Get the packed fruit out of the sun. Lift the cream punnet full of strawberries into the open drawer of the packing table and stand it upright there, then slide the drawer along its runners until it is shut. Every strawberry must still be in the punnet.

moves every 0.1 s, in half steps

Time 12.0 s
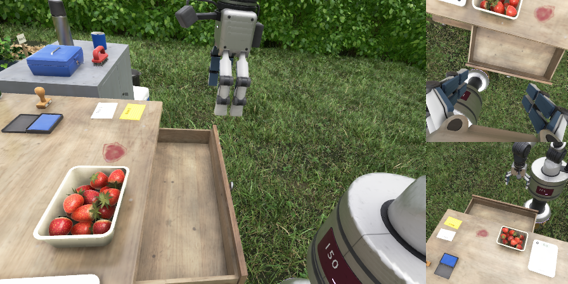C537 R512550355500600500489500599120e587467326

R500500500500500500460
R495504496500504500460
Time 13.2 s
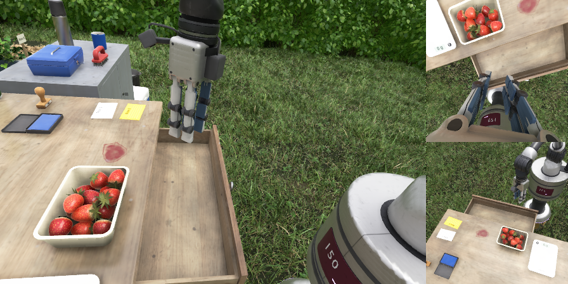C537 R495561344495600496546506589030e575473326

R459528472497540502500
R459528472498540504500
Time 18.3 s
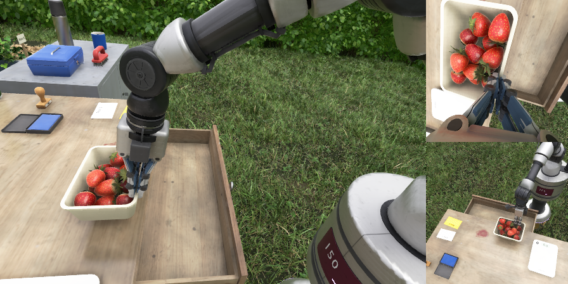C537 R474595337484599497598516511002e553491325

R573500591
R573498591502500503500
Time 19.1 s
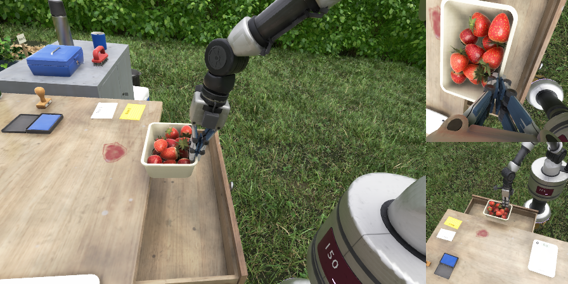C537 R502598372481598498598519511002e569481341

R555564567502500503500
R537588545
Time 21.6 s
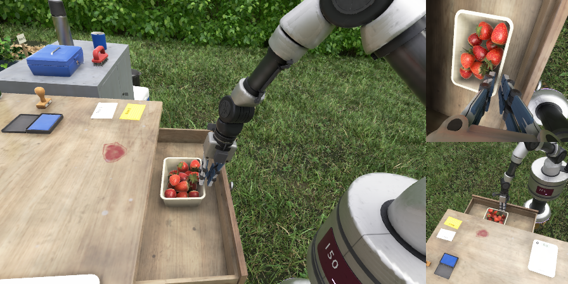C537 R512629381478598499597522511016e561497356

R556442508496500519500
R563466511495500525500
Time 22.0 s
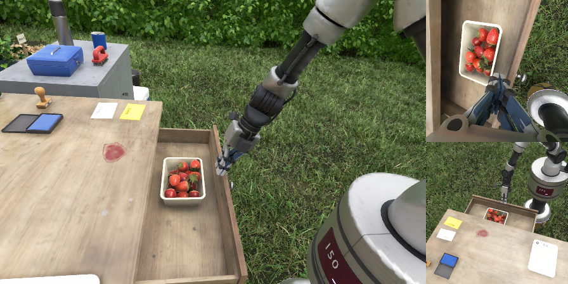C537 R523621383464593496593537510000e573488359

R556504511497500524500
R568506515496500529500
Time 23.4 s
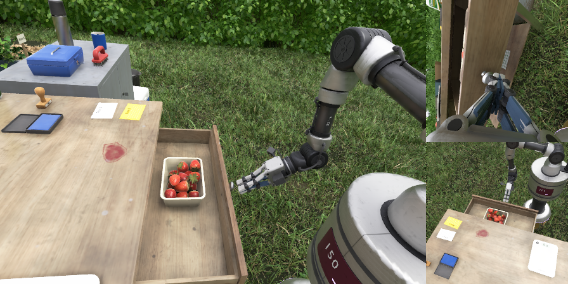C537 R545646387419557491557582506000e596527397

hold
R486500497
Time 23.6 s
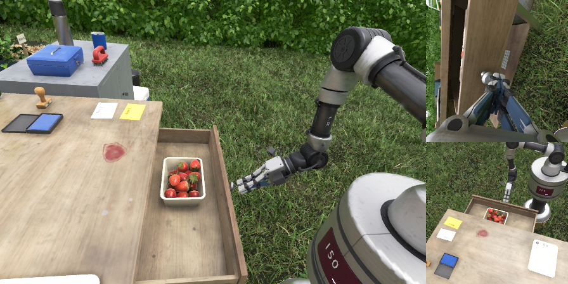C537 R545646387419558491557582506000e596527397

R471500496
R453500495
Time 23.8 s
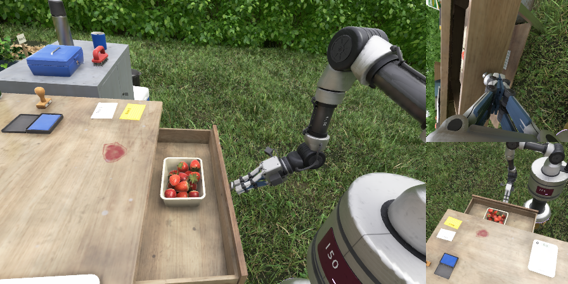C537 R543646387419558491557582506000e594527396

R443500495
R418498493
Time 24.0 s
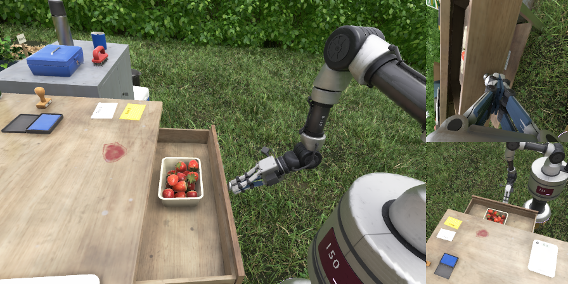C537 R538646386419558491558581506000e590527395

R384500489
R364500488
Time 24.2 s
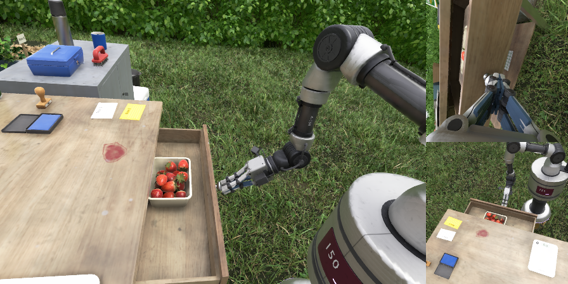C537 R530646386419559491558581506000e582526391

R363500486
R364500488
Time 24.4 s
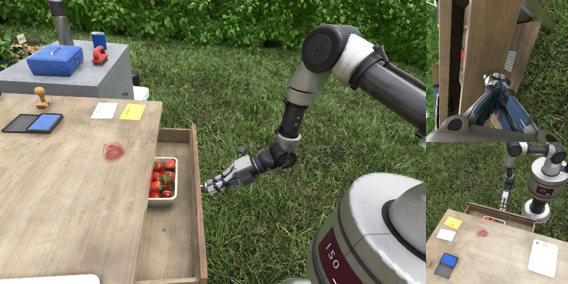C537 R515646384419559491558581506000e572527386

R363500486
R363500486
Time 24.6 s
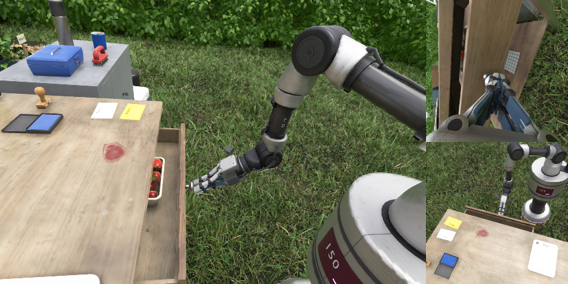C537 R504646383419559491558581506000e565527381

R361500487
R361500487
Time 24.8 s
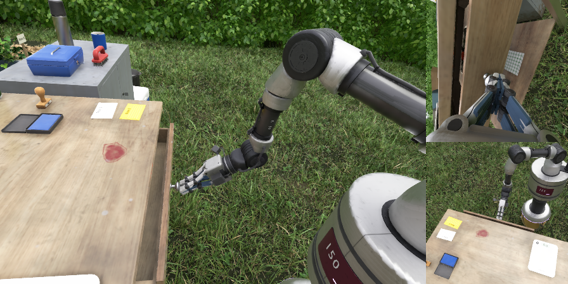C537 R492646381419559491558581506000e558528375

R367500488
R382500490
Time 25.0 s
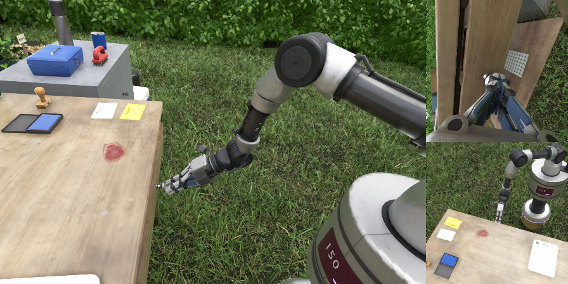C537 R480646380419559491558581506000e553530370

R401500492
R426500494
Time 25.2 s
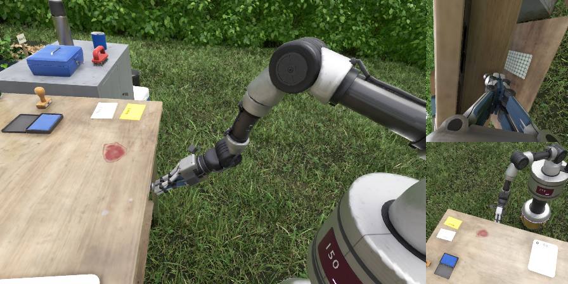C537 R473646379419559491558581506000e550532367

R442500496
R450500497
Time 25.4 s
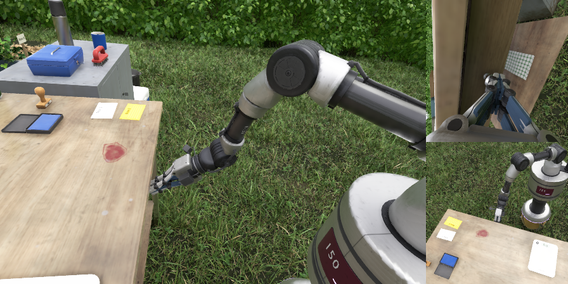C537 R469646379419559491558581506000e548533365

R452500496
R462500497
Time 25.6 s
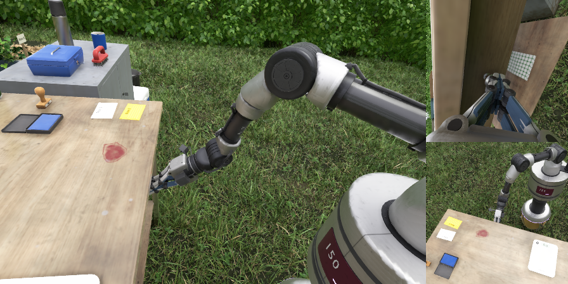C537 R467646379419558491558581506000e547535364

hold
hold
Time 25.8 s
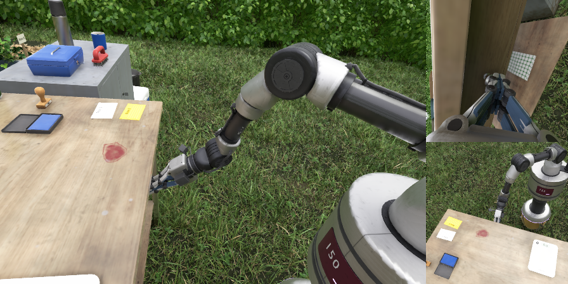C537 R467646379419559491558581506000e547535364

R497500502501500504540
R521498505501500504540
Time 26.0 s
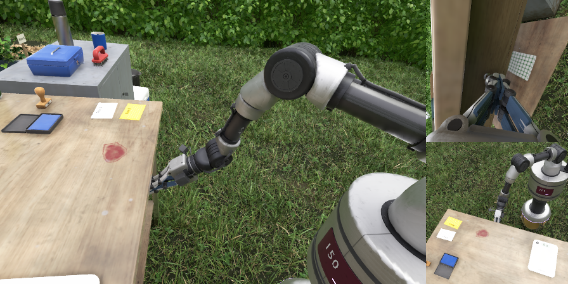C537 R467646379419558491558581506000e547535364

R559494509501500502540
R594490511500500500540
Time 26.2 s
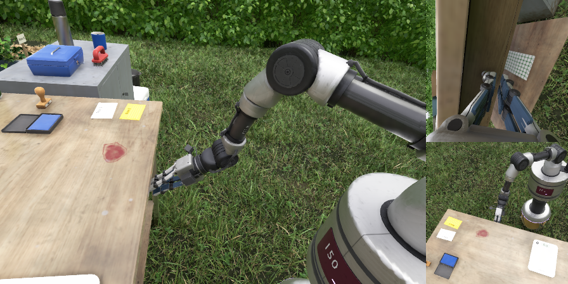C537 R474645380419557491557582506017e549533366

R610484513500500500540
R612482512500500500540
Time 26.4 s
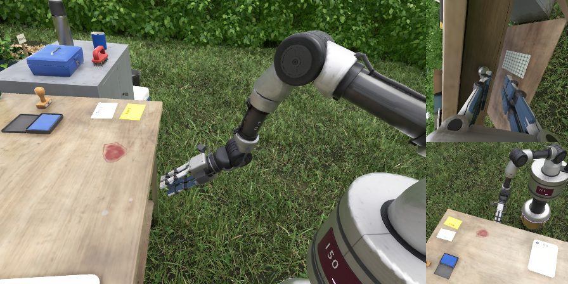C537 R484644381418557491557582506035e553529370

R606478511500500500540
R594480511500500500540
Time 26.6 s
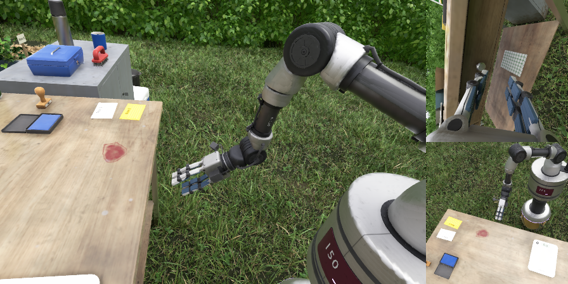C537 R492642382418557492557582506048e558525374

R573486508499500498540
R551492504499500498540
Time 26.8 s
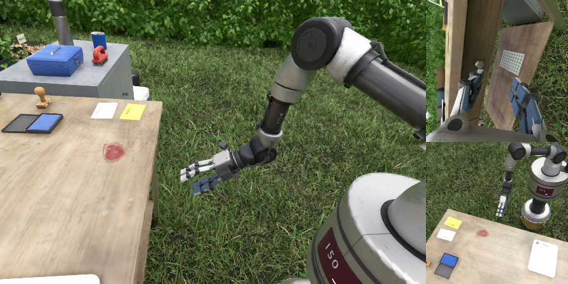C537 R500640383418557492557582506066e562523377

R526496502500500500540
R510498501500498500540
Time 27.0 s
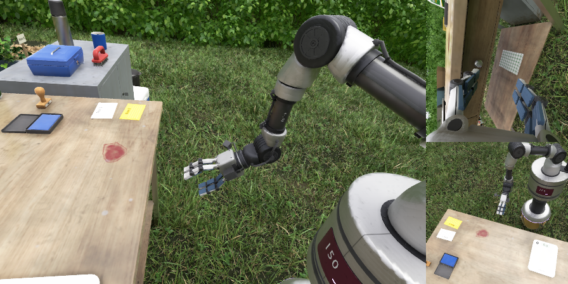C537 R503640383418557492557582506088e564522378

R501500502500498500536
hold
